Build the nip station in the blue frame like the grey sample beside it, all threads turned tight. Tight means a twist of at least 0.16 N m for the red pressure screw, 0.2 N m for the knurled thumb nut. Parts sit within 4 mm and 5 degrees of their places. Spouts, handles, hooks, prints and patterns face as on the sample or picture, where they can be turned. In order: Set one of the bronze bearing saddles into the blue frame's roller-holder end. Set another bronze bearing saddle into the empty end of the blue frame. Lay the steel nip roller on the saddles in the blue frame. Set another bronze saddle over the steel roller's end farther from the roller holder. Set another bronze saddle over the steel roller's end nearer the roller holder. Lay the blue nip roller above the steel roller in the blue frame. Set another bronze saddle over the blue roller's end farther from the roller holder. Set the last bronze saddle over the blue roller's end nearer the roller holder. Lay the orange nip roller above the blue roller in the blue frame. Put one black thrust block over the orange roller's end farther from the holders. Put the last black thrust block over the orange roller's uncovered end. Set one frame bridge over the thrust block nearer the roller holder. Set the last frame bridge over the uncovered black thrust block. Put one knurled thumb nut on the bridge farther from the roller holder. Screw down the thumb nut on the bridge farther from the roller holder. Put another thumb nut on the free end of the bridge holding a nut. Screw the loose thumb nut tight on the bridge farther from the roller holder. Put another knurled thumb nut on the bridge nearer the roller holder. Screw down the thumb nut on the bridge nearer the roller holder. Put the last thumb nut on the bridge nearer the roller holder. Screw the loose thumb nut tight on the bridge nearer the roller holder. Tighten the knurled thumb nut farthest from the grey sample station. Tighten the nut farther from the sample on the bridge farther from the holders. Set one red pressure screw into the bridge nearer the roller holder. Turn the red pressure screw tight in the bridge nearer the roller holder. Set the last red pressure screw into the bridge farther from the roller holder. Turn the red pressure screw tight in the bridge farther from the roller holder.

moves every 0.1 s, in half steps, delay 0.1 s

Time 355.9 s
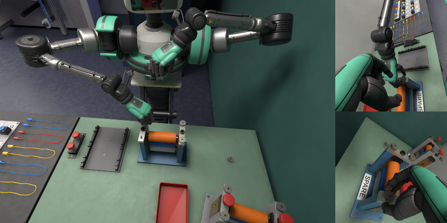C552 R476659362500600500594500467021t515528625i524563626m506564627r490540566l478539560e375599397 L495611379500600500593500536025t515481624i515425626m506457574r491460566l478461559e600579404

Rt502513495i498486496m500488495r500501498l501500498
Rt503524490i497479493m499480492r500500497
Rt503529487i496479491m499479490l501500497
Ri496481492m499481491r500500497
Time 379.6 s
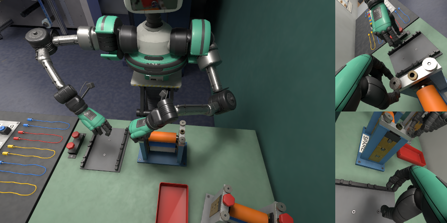C552 R427674358500600500587500451038t515520624i524573626m506574625r490540566l479538559e358611434 L475658338500600500600500494015t515473624i515432626m506455562r490457556l478458551e562647375

L497500485t501487498i502513497m500501506r500501505l501501504
L500500494t500500501i500500501m500500503r500500503l500500502
Lt500501501i499498501
Lt500506501i499495501r500500502
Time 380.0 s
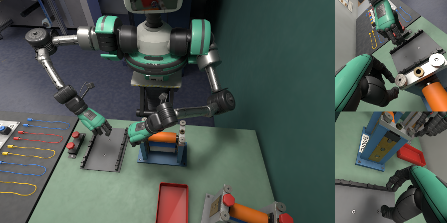C552 R427674358500600500587500451038t515520624i524573626m506574625r490540566l479538559e358611434 L475658335500600501600500494004t515467624i516439625m507457573r490460565l479461558e560646374

Lt500502500i499498500l500500501
L503500500
L513500498
L523500504
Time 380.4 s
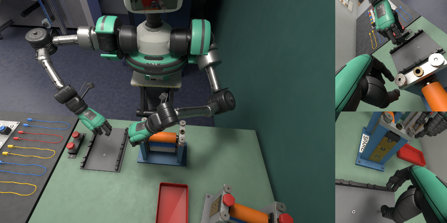C552 R427674358500600500587500451038t515520624i524573626m506574625r490540566l479538559e358611434 L476658335500600500600500494009t515470624i515436625m507457574r490460566l479461559e560646374

L520500538
L508498570
L479500567i501508499
L461500527i502514498
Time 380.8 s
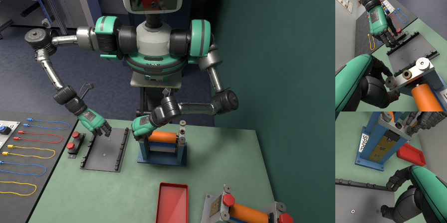C552 R427674357500600500587500451038t515520624i524573626m506574625r490540566l479538559e358611434 L478659344500600500600500495013t515470624i514428626m507457574r490460566l479461559e565648377

L464498469500502500500i501506499
L485502429i500501500
L520502438
L542502473t493492499
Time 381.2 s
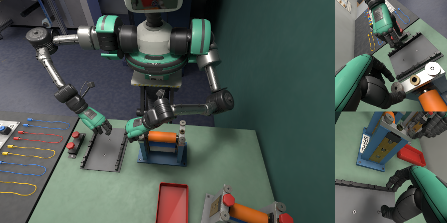C552 R428674358500600500587500451038t515520624i524573626m506574625r490540566l479538559e358611434 L473658338500600500600500494016t521478625i515437625m507457574r490460566l479461560e559646374

L536502531t496495499i500499500
L514498573t499499500
L481498568
L460498528i502513498
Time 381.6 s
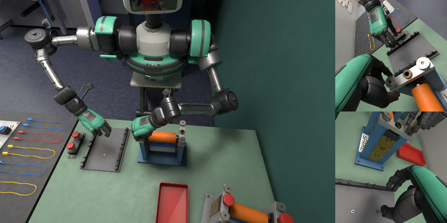C552 R427674357500600500587500451038t515520624i524573626m506574625r490540566l479538559e358611434 L477659344500600500600501494013t515470624i514429626m507457574r490460566l479461560e565648377

L464498469
L486502427i500501500
L520502438
L542504473t489492499
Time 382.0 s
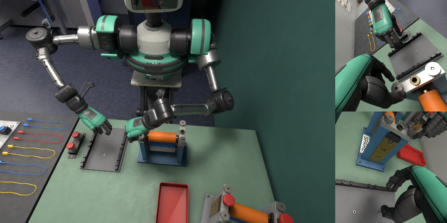C552 R427674358500600500587500451038t515520624i524573626m506574625r490540566l479538559e358611434 L473658337500600500600500494016t522478626i515437625m507457574r490460566l479461560e559646374

L536502531t496495499
L514498573t499499499
L481498568
L462498528t501501500i502513498
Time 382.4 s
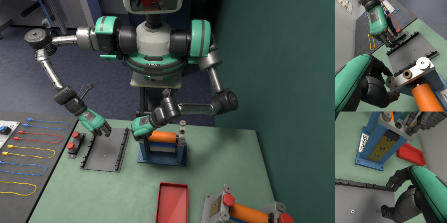C552 R427674357500600500587500451038t515520624i524573626m506574625r490540566l479538559e358611434 L477659344500600500600500494012t515470624i514429626m507457574r490460566l479461560e565648377

L464498469i500504499
L485502429i500501500
L520502438t496498500i500499500
L542504473t493492499
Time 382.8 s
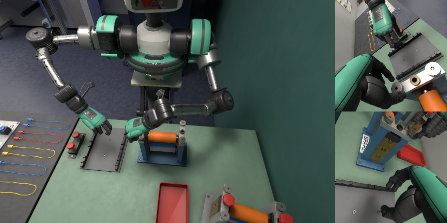C552 R428674358500600500587500451038t515520624i524573626m506574625r490540566l479538559e358611434 L473658338500600500600500494016t521478625i515436625m507457574r490460566l479461560e559646375

L536502531t496495499
L514498573t498499500
L481498568t498500500
L461498527i502513498
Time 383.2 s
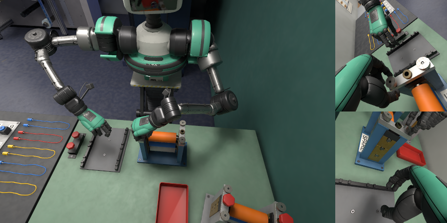C552 R427674357500600500587500451038t515520624i524573626m506574625r490540566l479538559e358611434 L477659344500600500600500494013t515471624i514429626m507457574r490460566l479461560e565648377

L464498469i500505500
L485502429i499501500
L520504438
L542504473t493492499i500499500
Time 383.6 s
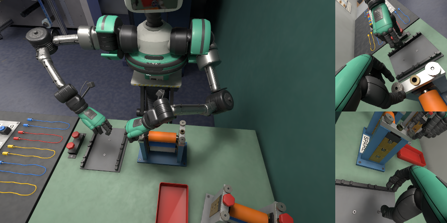C552 R427674358500600500587500451038t515520624i524573626m506574625r490540566l479538559e358611434 L473658340500600501600500494017t525479626i515437625m507457574r490460566l479461560e559646375

L536502531t497495499
L514498573
L481498568t499500500
L462498528i502513498
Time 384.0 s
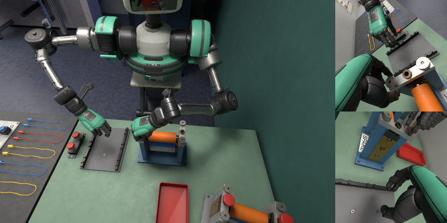C552 R427674357500600500587500451038t515520624i524573626m506574625r490540566l479538559e358611434 L477659344499600500600501494012t515470624i514429626m507457574r490460566l479461560e565648377

L464498469i500504499
L486502427i500501500
L520502438
L541504474t493492499i500499500
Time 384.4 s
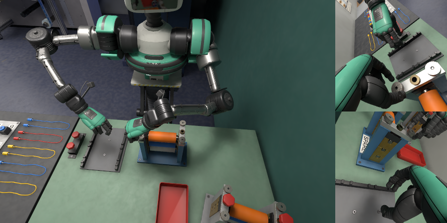C552 R427674358500600500587500451038t515520624i524573626m506574625r490540566l479538559e358611434 L473658337500600500600500494016t521477626i515436625m507457574r490460566l479461560e559647375

L536502531t496495499
L514498573t498498499
L481498568t498500500i501506499
L461498527i502513498
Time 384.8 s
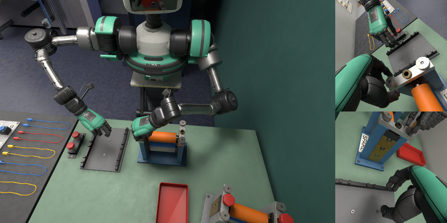C552 R427674357500600500587500451038t515520624i524573626m506574625r490540566l479538559e358611434 L477659344500600500600500494012t515470624i514429626m507457574r490460566l479461560e565648377

L464498469i500505499
L486502427i500501500
L520502438i500499501
L542504473t493492499
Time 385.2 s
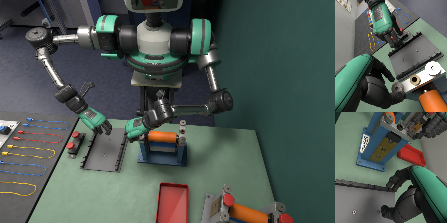C552 R427674358500600500587500451038t515520624i524573626m506574625r490540566l479538559e358611434 L473659337500600500600500494016t520478626i515437625m507457574r490460566l479461560e559647375

L536502531t497495499
L514498573t499498500
L481498568t499500500
L461498527i502513498
